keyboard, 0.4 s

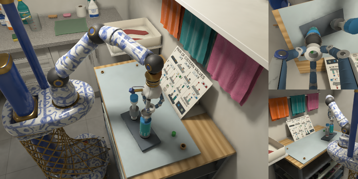R 80 701 606, 0 100 -1, 39 1 92, 40, tips 0 -28 146, 24 14 146, -24 14 146. Base. Camera 1815, 0 70 72, 100 0 0

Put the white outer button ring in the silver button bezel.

> a16 f10 s2 x15 index -1 1 0
